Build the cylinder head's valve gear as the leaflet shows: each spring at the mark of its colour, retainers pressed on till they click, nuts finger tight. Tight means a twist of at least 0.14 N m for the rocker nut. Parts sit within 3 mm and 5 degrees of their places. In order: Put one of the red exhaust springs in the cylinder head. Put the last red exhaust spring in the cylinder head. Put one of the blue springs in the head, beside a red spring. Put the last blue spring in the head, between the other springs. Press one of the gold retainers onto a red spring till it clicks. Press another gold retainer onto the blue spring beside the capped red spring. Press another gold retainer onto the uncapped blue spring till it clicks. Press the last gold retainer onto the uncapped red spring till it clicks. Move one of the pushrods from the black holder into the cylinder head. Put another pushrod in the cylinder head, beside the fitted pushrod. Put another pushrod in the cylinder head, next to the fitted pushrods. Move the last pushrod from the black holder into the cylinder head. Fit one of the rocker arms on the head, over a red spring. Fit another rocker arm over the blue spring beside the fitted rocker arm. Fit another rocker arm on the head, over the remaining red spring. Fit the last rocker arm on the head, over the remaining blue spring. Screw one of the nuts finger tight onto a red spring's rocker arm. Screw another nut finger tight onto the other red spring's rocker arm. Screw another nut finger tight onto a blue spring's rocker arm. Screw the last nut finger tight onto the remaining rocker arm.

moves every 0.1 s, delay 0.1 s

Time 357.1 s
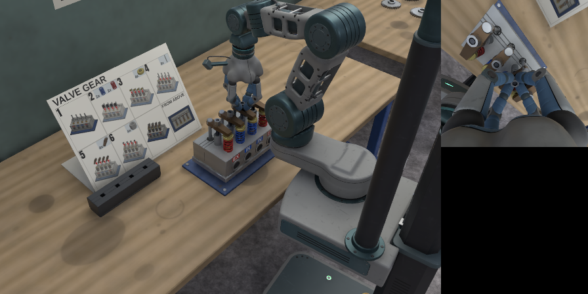C541 R517699523500600499578500563012t500486657i516500657m500517657r484500658e559615469

R501499501501557500500
R501500501500557500500
R501500501500556500500
R501499501500548500500
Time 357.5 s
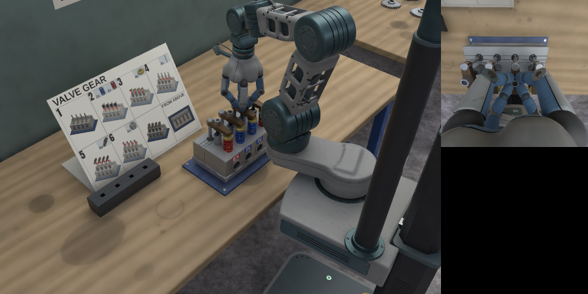C541 R517699524500600500600500493012t500486657i516500657m500517657r484500658e554614466

R501499500500537499500
R501500500500520499500
hold
R501499500500501500500
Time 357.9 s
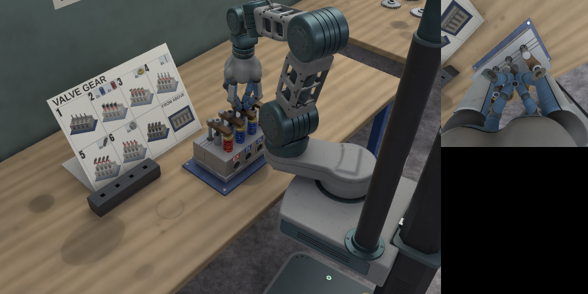C541 R517699524500600500581500441012t500486657i516500657m500517657r484500658e551613464

hold
hold
R501500500500496500500t500507497i488500494m499488495r513500494
R501500500500491500500t500502499i496500498m500496498r504500498
